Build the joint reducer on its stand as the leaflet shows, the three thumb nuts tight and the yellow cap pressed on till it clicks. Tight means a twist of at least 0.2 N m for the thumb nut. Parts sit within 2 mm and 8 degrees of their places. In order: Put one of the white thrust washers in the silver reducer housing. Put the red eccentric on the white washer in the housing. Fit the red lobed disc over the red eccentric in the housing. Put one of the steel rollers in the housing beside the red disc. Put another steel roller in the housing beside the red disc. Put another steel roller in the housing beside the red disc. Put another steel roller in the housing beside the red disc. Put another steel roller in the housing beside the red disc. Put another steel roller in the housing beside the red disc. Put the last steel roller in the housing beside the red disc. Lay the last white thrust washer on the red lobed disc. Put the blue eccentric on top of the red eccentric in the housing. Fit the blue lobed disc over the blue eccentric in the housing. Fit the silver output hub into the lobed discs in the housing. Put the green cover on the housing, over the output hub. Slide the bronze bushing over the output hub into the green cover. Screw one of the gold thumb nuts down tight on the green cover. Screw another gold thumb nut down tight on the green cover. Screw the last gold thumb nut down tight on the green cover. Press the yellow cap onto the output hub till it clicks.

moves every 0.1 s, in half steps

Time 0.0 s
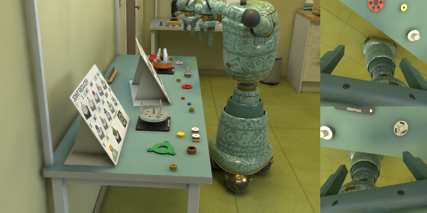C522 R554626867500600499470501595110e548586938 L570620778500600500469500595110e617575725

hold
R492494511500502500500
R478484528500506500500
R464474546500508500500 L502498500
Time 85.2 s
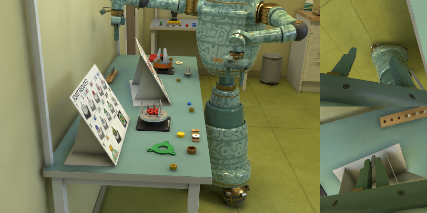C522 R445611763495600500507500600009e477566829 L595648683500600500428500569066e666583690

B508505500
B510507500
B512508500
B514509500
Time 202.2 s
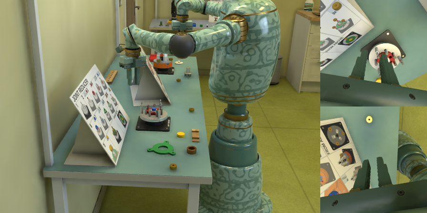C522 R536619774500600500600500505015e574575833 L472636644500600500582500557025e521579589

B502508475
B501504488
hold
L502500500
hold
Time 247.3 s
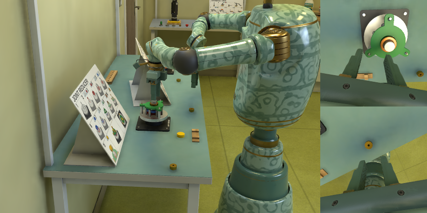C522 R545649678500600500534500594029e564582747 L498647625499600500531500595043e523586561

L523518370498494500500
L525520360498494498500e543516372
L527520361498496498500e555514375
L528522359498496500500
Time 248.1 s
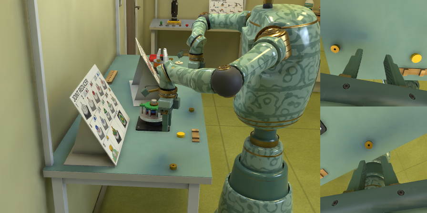C522 R545649678500600500534500594029e564582747 L509656567500600501524499597043e549588512

L524532366
L522546378498496500500
L518558404
L512566435500498500500
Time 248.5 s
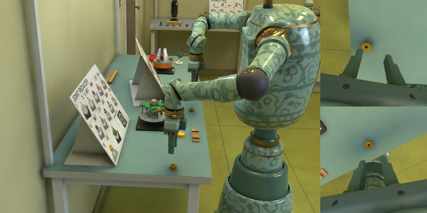C522 R545649678500600500534500594029e564582747 L513666544500600500522500598043e565586501

L505556468500498500500
L502540488
L502518498
L502506498
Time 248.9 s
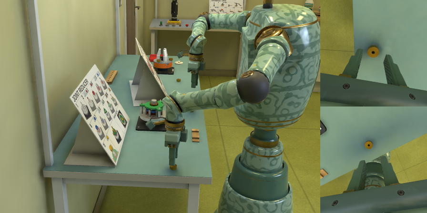C522 R545649678500600500534500594029e564582747 L514674541500600500521500598043e566589501

hold
hold
L500514500500500500496
L500530500
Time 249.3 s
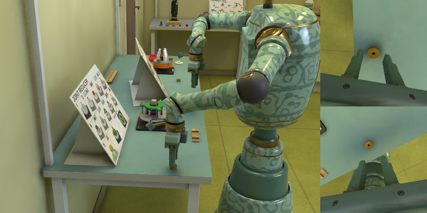C522 R545649678500600500534500594029e564582747 L514676541500600500521500598039e566589501

L502532500
L502524498
L500512500
L500504500
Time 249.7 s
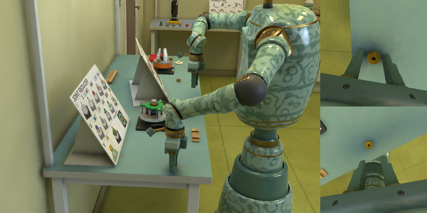C522 R545649678500600500534500594029e564582747 L514680541500600500521500598039e565591502

hold
hold
L500500500500500500461
hold
hold
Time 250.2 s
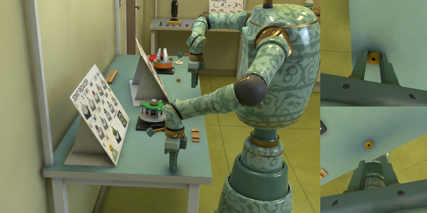C522 R545649678500600500534500594029e564582747 L514680541500600500521500598025e565592502

hold
L502494500
L502476502
L498452510500498500500
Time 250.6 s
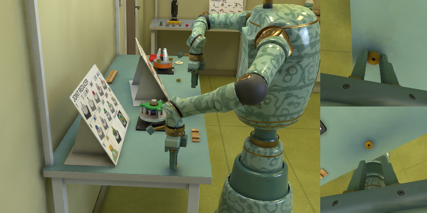C522 R545649678500600500534500594029e564582747 L514677541500600500521500598025e565591502

L491428533500490500500
L482416557500484500500
L471430588500476500500
L466450611500470498500e422502551
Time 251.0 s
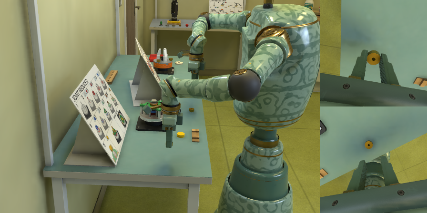C522 R545649678500600500534500594029e564582747 L509662556500600500507500600025e560588504

L462466625500466498500
L461472627500466500500
L461476627500466500500
L461478627500466500500
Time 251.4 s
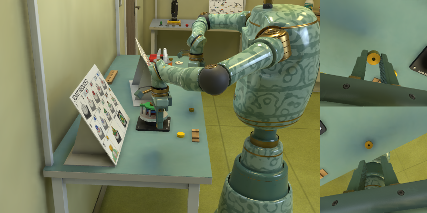C522 R545649678500600500534500594029e564582747 L500657582501600499481501598025e541589520

L461478627502466500500
L463476629502466502500
L463476627502466502500
L461478627502466502500
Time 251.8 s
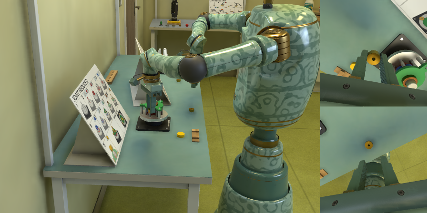C522 R545649678500600500534500594029e564582747 L492652609500600499458501591025e528588544

L462480623502466500500
L462484621502466500500
L468494604502472502500
L476504583502478502500
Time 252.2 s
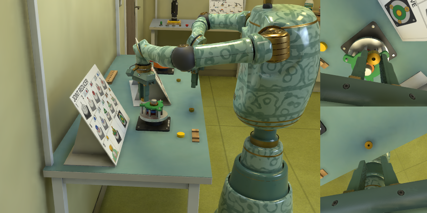C522 R545649678500600500534500594029e564582747 L484650633501600499438501579025e523586570

L485514552502486502500
L491518525502492502500
L496514507
hold
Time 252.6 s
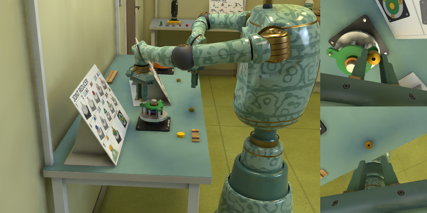C522 R545649678500600500534500594029e564582747 L483653638500600500434500575025e524587579

L500500500500500500500
hold
hold
hold
L502500500
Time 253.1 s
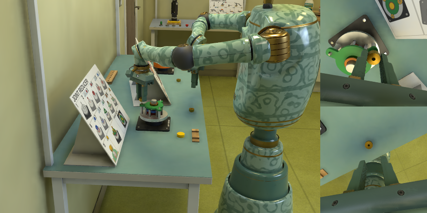C522 R545649678500600500534500594029e564582747 L482653638500600500434500575025e524588580

L502504502
L502506502
L500504500
L500504498
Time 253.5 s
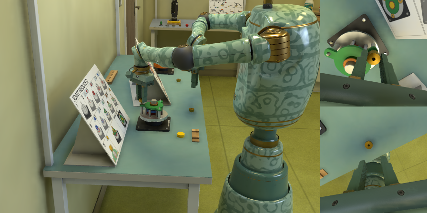C522 R545649678500600500534500594029e564582747 L482654639500600500434500575025e524588580

L500504498
L500504498
L500504498
L502506500
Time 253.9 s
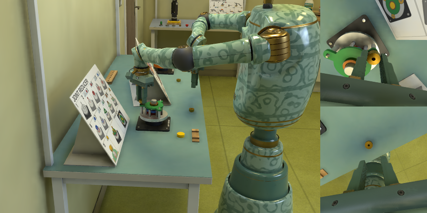C522 R545649678500600500534500594029e564582747 L482655638500600500434500575025e524589580

L502506500
hold
L500498500
hold
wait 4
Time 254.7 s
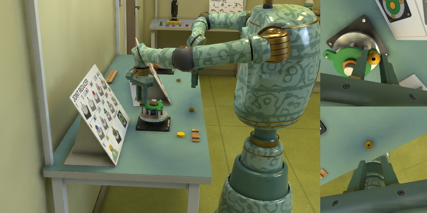C522 R545649678500600500534500594029e564582747 L482655638500600500434500575025e524589580

L502498500500516500500
L502498500500530500500
L502496500500530500500
L502496500500522500500
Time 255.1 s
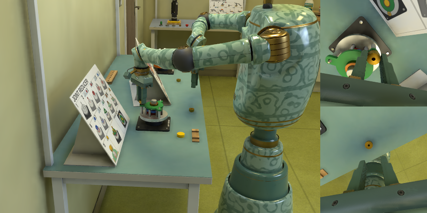C522 R545649678500600500534500594029e564582747 L482655638500600500447500585025e524590580

hold
hold
hold
L500496500500538500500
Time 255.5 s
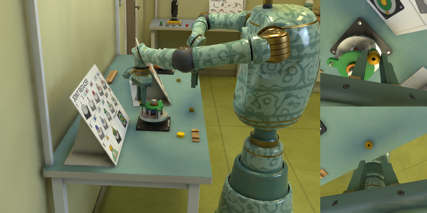C522 R545649678500600500534500594029e564582747 L482655638500600500451500587025e524590580

L500498500500578500500
L500498502500600502500
L500498502502608502500
L502498502502612500500
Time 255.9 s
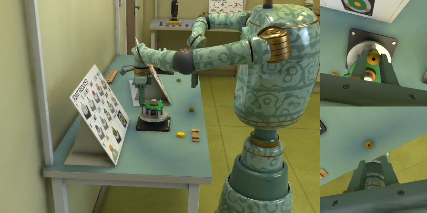C522 R545649678500600500534500594029e564582747 L482655638500600500516500599025e525592580

L502498502502612500500
L502498502502612502500
L502498502502614502500
L502498502502614500500
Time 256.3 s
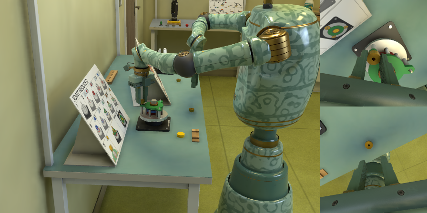C522 R545649678500600500534500594029e564582747 L482656639500600500584500554025e525595580

L502498502502612500500e502504500
L504498503502612500500
L504498503502614500500
L504498501502614500500
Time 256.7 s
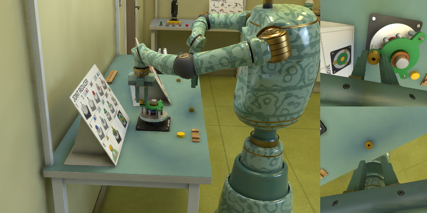C522 R545649678500600500534500594029e564582747 L483656639500600500597500475025e526597581

L504498501502614500500
L504498501502612500500
L504498501502612502500
L504498501502614502500
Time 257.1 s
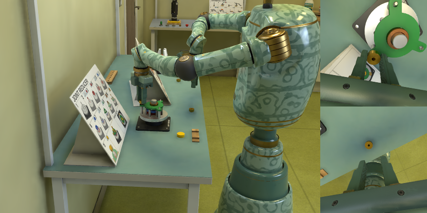C522 R545649678500600500534500594029e564582747 L483656639500600500547499412025e527599581

L504498499502614500500
L502498498502612500500
L502498498502614500500
L502498498502612500500
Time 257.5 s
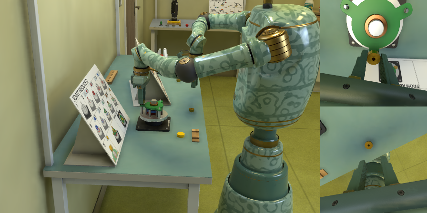C522 R545649678500600500534500594029e564582747 L483656638500600499466499406025e527601582

L502498498502612500500e499502496
L502498498502612500500
L502498498502606500500
L502498498502568500500
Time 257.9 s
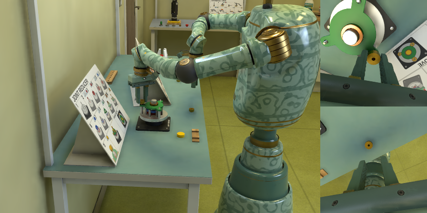C522 R545649678500600500534500594029e564583747 L483656638500600499409500460025e528601582

hold
hold
L502498498500500500500
L502498498500494500510
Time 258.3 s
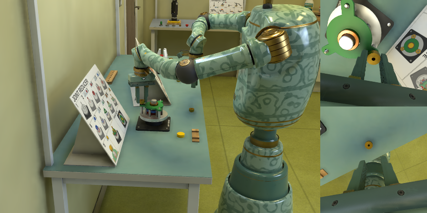C522 R545649678500600500534500594029e564582747 L483656638500600500405500470025e528602582

L502498498500460498506
L502500498500424498500
L502500500500398500500
L502500500498384500500
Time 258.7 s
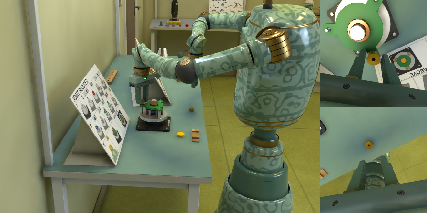C522 R545649678500600500534500594029e564583747 L483656638500600500437500422031e527601581

L502498500498380498500
L502500500500380498500
L502500502500380500500
L502498502500378500500e495486497
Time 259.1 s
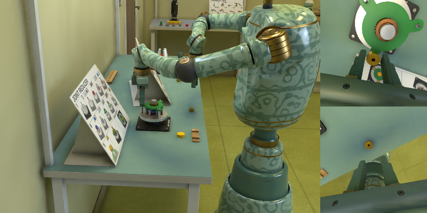C522 R545649678500600500534500594029e564583747 L483656639500600500520500402031e527600581

L500498502500380498500
L500498500500378498500
L502500500498380498500
L500498500498380498500
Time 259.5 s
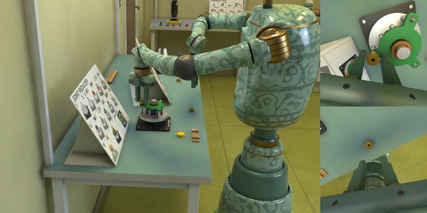C522 R545649678500600500534500594029e564582747 L483656639500600500589500455031e526598581

L498498500500380500500
L500498500500380500500
L500500498498380498500
L500498500500380498500
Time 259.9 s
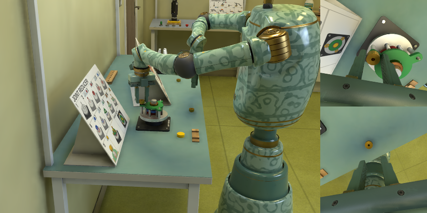C522 R545649678500600500534500594029e564582747 L483656639500600500592500540031e526596581

L500498500500380498500
L500498498500380498500e494482499
L500500498498380498500
L498498498498380500500
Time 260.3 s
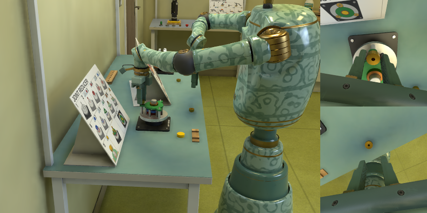C522 R545649678500600500534500594029e564582747 L482656639500600500526500596031e525593581

L500500498500380500500
L500498498500380500500
L502498498500378498500
L502498498500388498500
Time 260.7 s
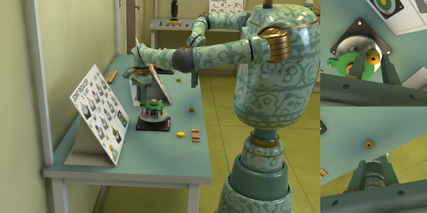C522 R545649678500600500534500594029e564582747 L482656638500600500443500582031e524590580

L502500498500428500500
L502500500500472500500
hold
L500498500
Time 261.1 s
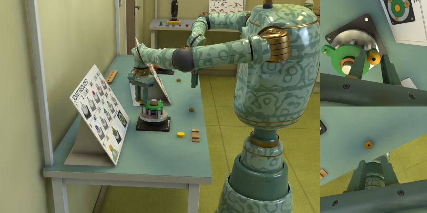C522 R545649678500600500534500594029e564582747 L482656638500600500426500568031e524590580

L500498498500508500470
L500498498500540500500
L500498500500576500500
L500498500502602502500
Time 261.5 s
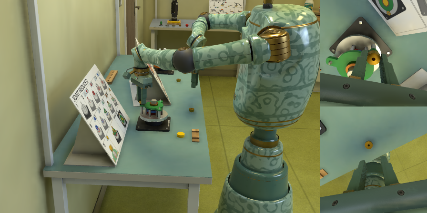C522 R545649678500600500534500594029e564582747 L482656638500600499456501590025e524591581

L500498500502614502500
L500498500500620502500
L500498502500620502500e502506500
L502498502502622500500
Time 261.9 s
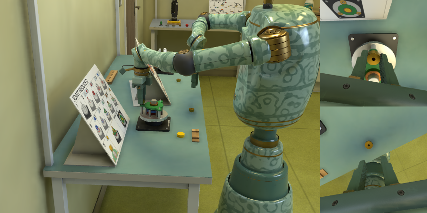C522 R545649678500600500534500594029e564582747 L482656638500600500541500591025e525593580

L502498502502622502500
L502498502502620502500
L502498502502620500500
L502498500502622500500
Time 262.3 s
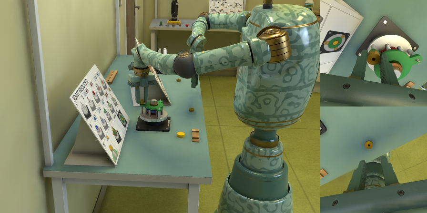C522 R545649678500600500534500594029e564582747 L482656639500600500597500525025e526596581

L502498500502620502500
L502498500502620502500
L504498501502620502500
L504498501502622502500
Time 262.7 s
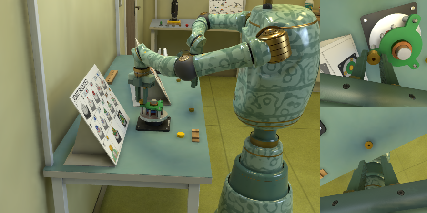C522 R545649678500600500534500594029e564582747 L483656639500600500580500440025e526598581

L502498500502620502500e502502500
L502498498502620502500
L502498498502620502500
L502498498502620500500
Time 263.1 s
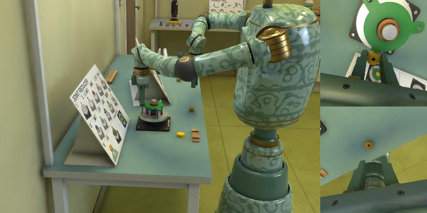C522 R545649678500600500534500594029e564582747 L483656638501600500504500400025e527599581

L502498498502620500500
L502498498502620502500
L500498498502620502500
L500498498502620500500
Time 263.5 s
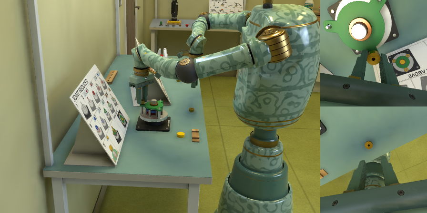C522 R545649678500600500534500594029e564582747 L483656638500600500426500433025e528601582

L500498498502612500500
L500498498502572500500
L500498498500526500500
hold
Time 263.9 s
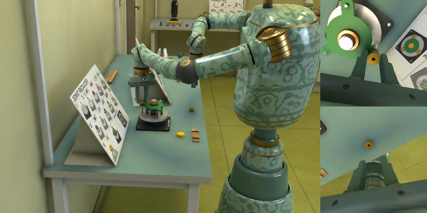C522 R545649678500600500534500594029e564582747 L483656638500600500404500471025e528602582

hold
L502498498500460500510
L502498498500420500506
L502498498500396498500e493490492
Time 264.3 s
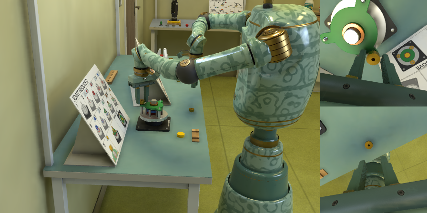C522 R545649678500600500534500594029e564582747 L483656638500600500422500438031e528602582

L502498500500386498500
L502498500498380498500
L504498503498380498500
L504498503500380500500
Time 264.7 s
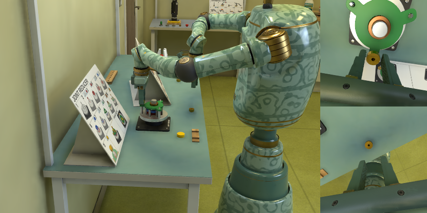C522 R545649678500600500534500594029e564582747 L483656638501600500498500400031e527600581

L502498500500380500500
L500500500500378498500
L500500500498380498500
L500500500498380498500
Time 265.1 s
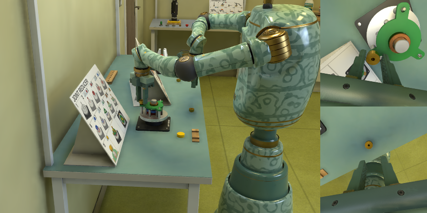C522 R545649678500600500534500594029e564582747 L483656639500600500577500436031e526599580

L500498502500378500500
L500498500500380500500
L500498500500378498500e496484499
L500498500500380498500
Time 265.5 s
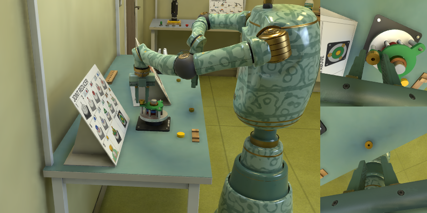C522 R545649678500600500534500594029e564582747 L483656639499600501598500519031e526596580

L500498498498380498500
L500500498498378498500
L498500500500378498500
L500500500500380500500
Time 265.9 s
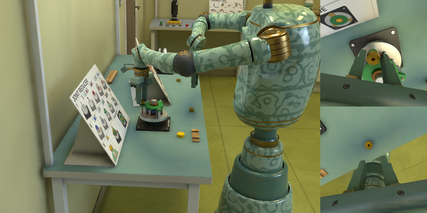C522 R545649678500600500534500594029e564582747 L482656639500600500547500588031e525594581

L500498498500378500500
L500498498500380498500
L500498498500380498500e495482497
L502498498500380498500
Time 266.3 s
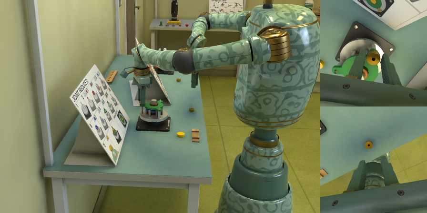C522 R545649678500600500534500594029e564582747 L482656638500600500461500592031e524591580

L502498498500388500500
L502498498500430500500
L502498500500474500500
hold
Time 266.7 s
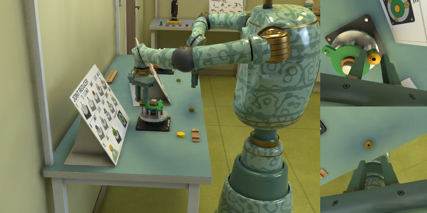C522 R545649678500600500534500594029e564583747 L482656638500600500426500568031e524589580

hold
L500500500500540500470
L500500500500580500500
L502500500500604500500
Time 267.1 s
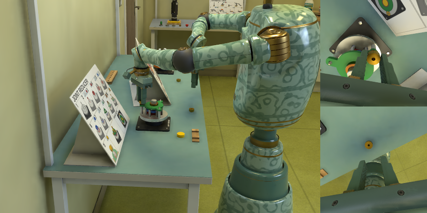C522 R545649678500600500534500594029e564583747 L482656638500600500456500590025e524591580

L502500500500614500500
L502500500502620500500
L502500500502622500500
L502500500502622500500
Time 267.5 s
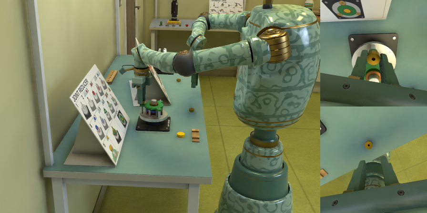C522 R545649678500600500534500594029e564583747 L482656639500600500542500591025e525594580

L502500500502620502500e502506500
L504500501502618502500
L504500501500620500500
L504500501500620500500
